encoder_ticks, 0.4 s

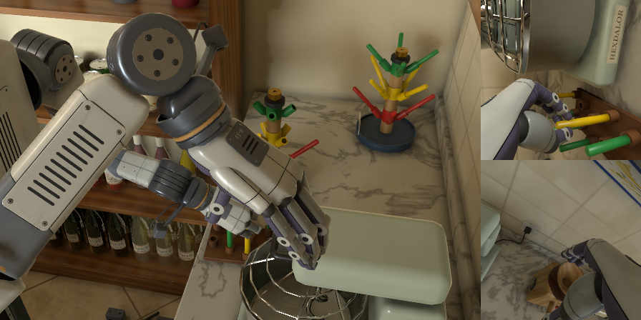R joints 103 22 -64 82 -115 102 -128, 619 -87 555, 0 0 -100, 100 0 0, 96, tips 15 -12 123, 21 106 124, 4 106 125, -13 107 122, -28 104 102. L joints -8 23 -15 126 -18 -75 -7, 454 297 120, 19 61 -77, -95 31 0, 7, tips 15 -35 125, 24 -57 126, 7 -57 125, -10 -40 62, -21 -39 56. Torso joints 879. Base. Camera 740 -461 969, -28 72 -63, 93 36 -1
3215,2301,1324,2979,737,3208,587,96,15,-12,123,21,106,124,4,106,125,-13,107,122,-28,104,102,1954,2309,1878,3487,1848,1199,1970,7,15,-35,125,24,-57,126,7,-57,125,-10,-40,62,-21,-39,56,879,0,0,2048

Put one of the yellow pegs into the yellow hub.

3215,2300,1323,2976,737,3207,587,96,15,-12,123,21,106,124,4,106,125,-13,107,122,-28,104,102,2059,2323,1943,3567,1971,1021,1888,0,16,-45,121,23,-51,124,6,-53,124,-10,-40,58,-21,-39,53,879,0,0,2048
